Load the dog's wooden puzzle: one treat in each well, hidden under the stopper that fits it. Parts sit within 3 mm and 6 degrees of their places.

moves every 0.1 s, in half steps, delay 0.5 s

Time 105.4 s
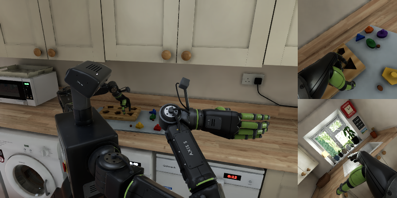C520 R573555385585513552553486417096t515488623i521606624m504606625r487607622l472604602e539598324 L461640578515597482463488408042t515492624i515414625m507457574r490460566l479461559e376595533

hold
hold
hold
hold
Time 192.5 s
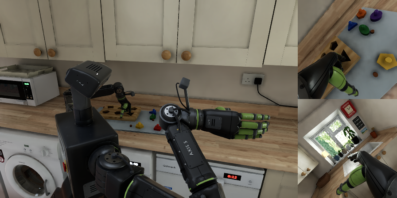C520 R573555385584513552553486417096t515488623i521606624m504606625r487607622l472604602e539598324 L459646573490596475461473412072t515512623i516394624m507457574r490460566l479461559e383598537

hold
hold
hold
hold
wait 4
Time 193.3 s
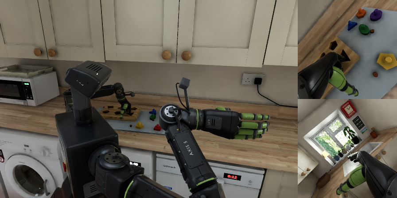C520 R573555385584513552553486417096t515488623i521606624m504606625r487607622l472604602e539598324 L459646573490596475461473412072t515512623i515394624m507457574r490460566l479461559e383598537

hold
hold
hold
Li501500500
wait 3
Li500498499
hold
Li500497499
hold
hold
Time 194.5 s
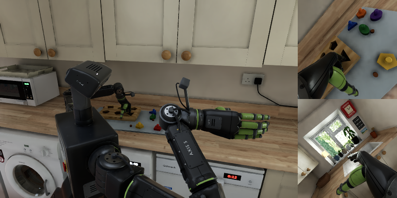C520 R573555385584513552553486417096t515488623i521606624m504606625r487607622l472604602e539598324 L459646573490596475461473412071t515512623i516396624m507457574r490460566l479461559e383598537

hold
hold
hold
hold
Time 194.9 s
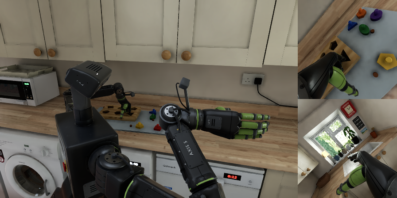C520 R573555385584513552553486417096t515488623i521606624m504606625r487607622l472604602e539598324 L459646573490596475461473412071t515512623i516396624m507457574r490460566l479461559e383598537

hold
Li499500500
hold
L500500500
L502500500i500501500
L502500502
L502500502
L504500501
L504500501
Li501500500
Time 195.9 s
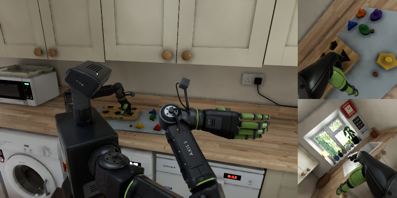C520 R573555385584513552553486417096t515488623i521606624m504606625r487607622l472604602e539598324 L459646573490596475461473412072t515512623i515393623m507457574r490460566l479461559e383598537

L500498500
L498492498
L500482498
L500468500
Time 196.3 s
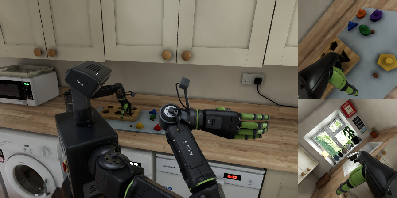C520 R573555385584513552553486417096t515488623i521606624m504606625r487607622l472604602e539598324 L460646573490596475461473412072t515512623i514395623m507457574r490460566l479461559e384598537

L502460510
L505468540
L507482570
L510494587e550504520
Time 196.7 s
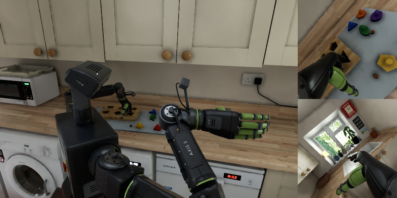C520 R573555385584513552553486417096t515488623i521606624m504606625r487607622l472604602e539598324 L460646574490596475461473412072t515512623i515395623m507457574r490460566l479461559e384598537

L512500587e552502520
L509506569e545502515
L505510546
L502504522
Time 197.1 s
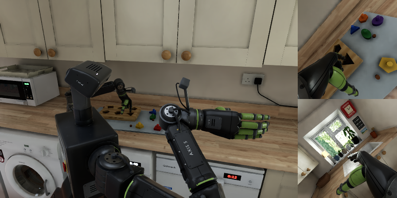C520 R573555385584513552553486417096t515488623i521606624m504606625r487607622l472604602e539598324 L461639577490596475461473412072t515512623i515395623m507457574r490460566l479461559e387599538

hold
L498498498
hold
hold
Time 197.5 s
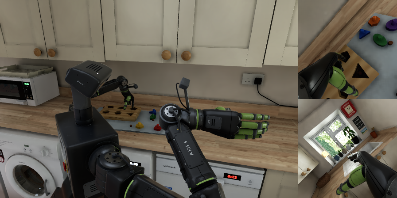C520 R573555385584513552553486417096t515488623i521606624m504606625r487607622l472604602e539598324 L463640595490596474461472412072t515512623i515395623m507457574r490460566l479461559e398600542

hold
hold
hold
hold
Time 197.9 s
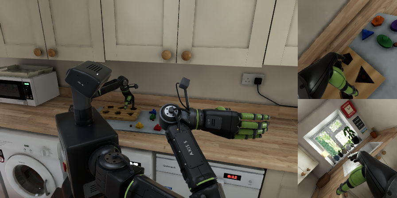C520 R573555385584513552553486417096t515488623i521606624m504606625r487607622l472604602e539598324 L463641598490596475461473412072t515512623i515395623m507457574r490460566l479461559e400600543

L499496496
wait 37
L500498498
L509504494
L517512493
L515516493
L507514495
L503508495
L501504496
